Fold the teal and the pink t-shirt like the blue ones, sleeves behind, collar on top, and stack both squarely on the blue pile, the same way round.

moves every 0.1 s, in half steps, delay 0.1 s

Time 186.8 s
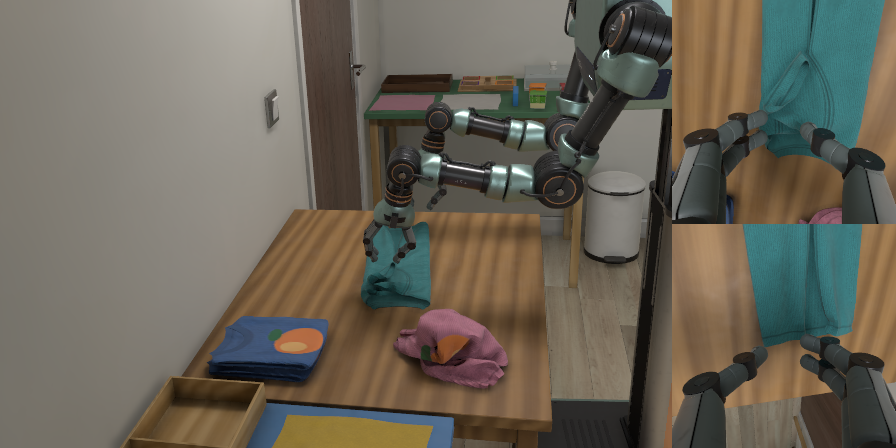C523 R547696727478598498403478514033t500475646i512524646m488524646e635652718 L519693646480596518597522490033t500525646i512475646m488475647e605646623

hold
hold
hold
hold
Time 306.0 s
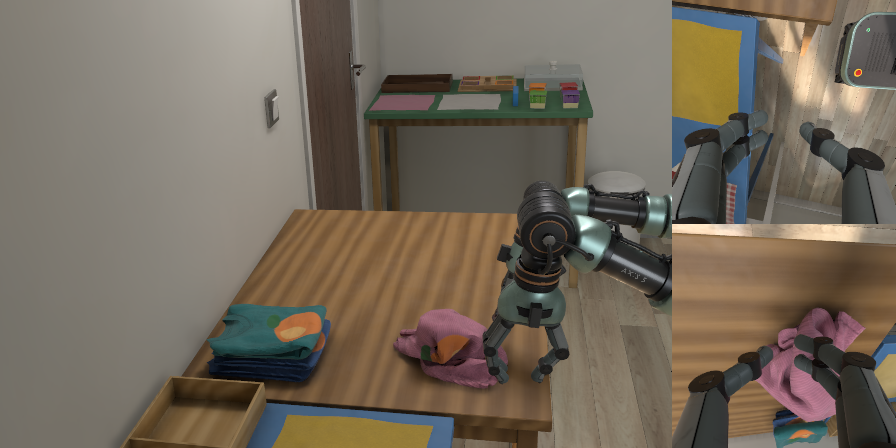C523 R568698579468594491487487402016t500483644i512516646m488516646e665645575 L556664482490599506599511487032t500525646i512476647m488476646e634637469

R479532508484500497500t500497501i500502501m500502501
R484534504490500499500t500499501i500501501
R487536500
R493538496t500499501
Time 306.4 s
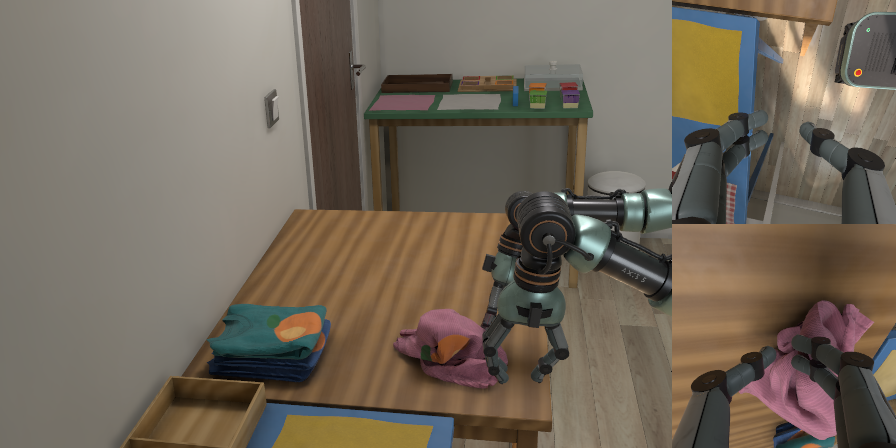C523 R564705580470594482487478403017t500482645i512517646m488516646e659642579 L556664482490599506599511487032t500525646i512476647m488476646e634637469

R493532494
R498526493
R500518494
R501510496
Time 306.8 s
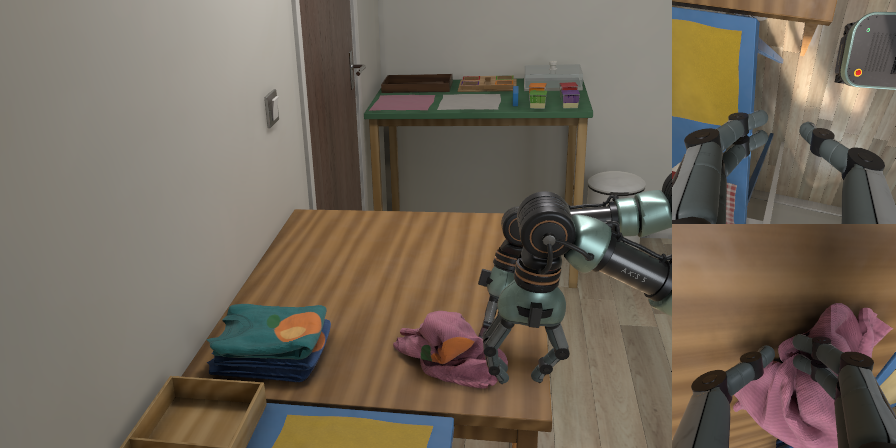C523 R562712579470594482487477403018t500482645i512517647m488517647e657642579 L556664482490599506599511487032t500525646i512476647m488476646e634637469

hold
hold
hold
hold
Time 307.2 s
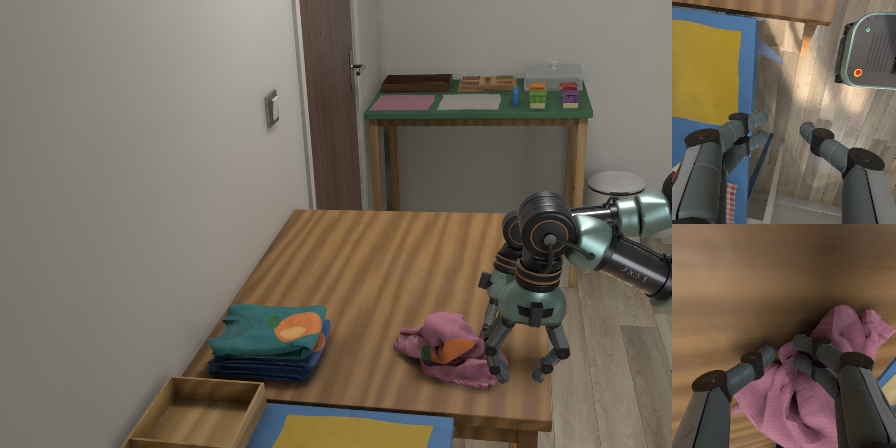C523 R562712579470594483487478403017t500483645i512517647m488517647e657642578 L556664482490599506599511487032t500525646i512476647m488476646e634637469

hold
Rt500498501
Rt500502501i500496500m500496500
R501504496t500503501i500495500m500495500
R502504494t500504501i500495500m500495500
R502504492t500504500i500495500m500495500
R502504492t500504500i500495500m500495500
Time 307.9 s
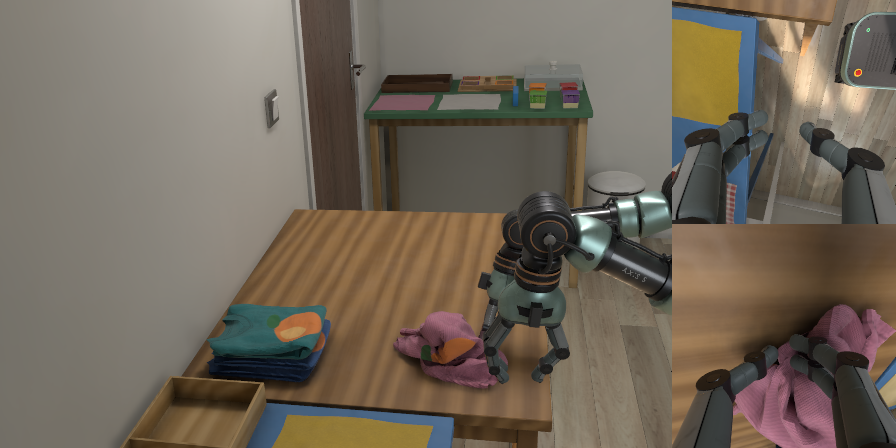C523 R562712579470594483487478403009t500487645i512513647m488512647e657642578 L556664482490599506599511487032t500525646i512476647m488476646e634637469

R502502492t500504500i500495500m500495500
R502502492t500504501i500494500m500495500
R502502492t500504501i500494500m500495500
Rt500504500i500494500m500495500
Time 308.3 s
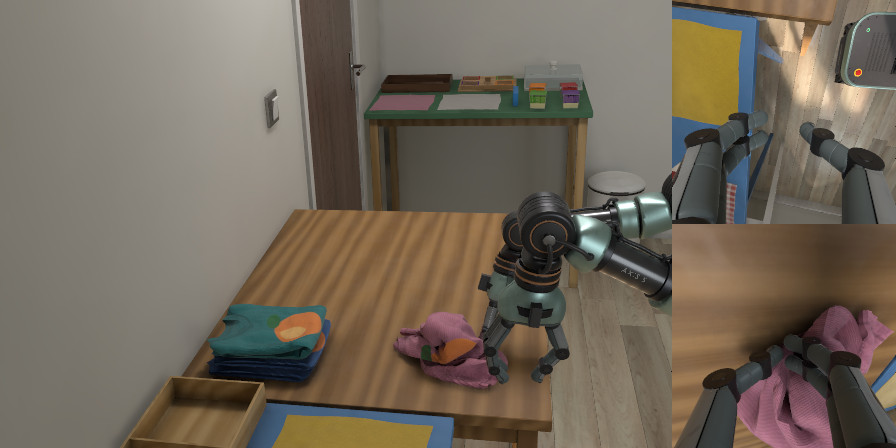C523 R562713578470594482487478403000t500491645i512508647m488507647e657642578 L556664482490599506599511487032t500525646i512476647m488476646e634637469

R504502495t500505500i500494500m500495500
Rt500506500m500495500
Rt500509496i500492496m500494497
Rt500518490i500485492m500486493
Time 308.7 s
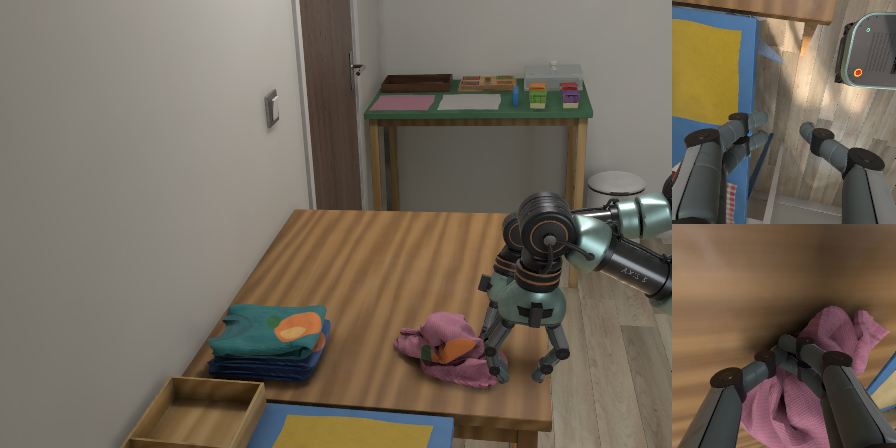C523 R562712577470594482487477403000t500495647i512503648m488503647e657642577 L556664482490599506599511487032t500525646i512476647m488476646e634637469

Rt500524485i500479489m500481490
Ri500481490
hold
R503502503
